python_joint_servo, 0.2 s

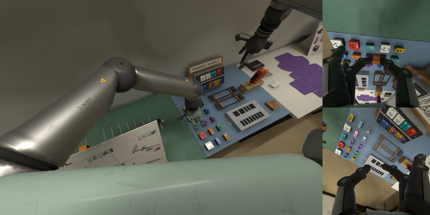R joints 113 40 -129 55 -81 27 131, 634 -488 411, 0 0 -100, 86 -51 0, 27, tips 0 -23 145, 23 93 137, 0 21 146, -23 102 129. L joints 83 -18 -118 70 -51 -4 23, 452 -232 169, 9 -21 -97, 93 38 0, 14, tips 0 17 144, 23 -78 145, 0 -15 146, -23 -78 145. Torso joints 936. Base. Camera 130 -23 847, 52 -3 -86, -7 -100 -1
right.servo_j([1.980, 0.699, -2.253, 0.952, -1.414, 0.480, 2.288])
right.gripper.move(0.027)
right.move_thumb(0.000, -0.023, 0.145)
right.move_index(0.023, 0.093, 0.137)
right.move_middle(0.000, 0.021, 0.146)
right.move_ring(-0.023, 0.102, 0.129)
left.servo_j([1.452, -0.321, -2.053, 1.226, -0.892, -0.063, 0.396])
left.gripper.move(0.014)
left.move_thumb(0.000, 0.017, 0.144)
left.move_index(0.023, -0.078, 0.145)
left.move_middle(0.000, -0.015, 0.146)
left.move_ring(-0.023, -0.078, 0.145)
torso.move(0.936)
base.move(0.000, 0.000, 0.000)

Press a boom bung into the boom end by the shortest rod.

right.servo_j([1.980, 0.700, -2.252, 0.956, -1.414, 0.477, 2.291])
right.move_index(0.023, 0.097, 0.133)
right.move_middle(0.000, 0.021, 0.147)
left.servo_j([1.452, -0.317, -2.053, 1.230, -0.891, -0.064, 0.396])
left.gripper.move(0.000)
left.move_thumb(0.000, 0.001, 0.137)
left.move_index(0.023, -0.077, 0.145)
left.move_middle(0.000, 0.010, 0.134)
left.move_ring(-0.023, -0.077, 0.146)
base.move(-0.001, 0.001, 0.000)
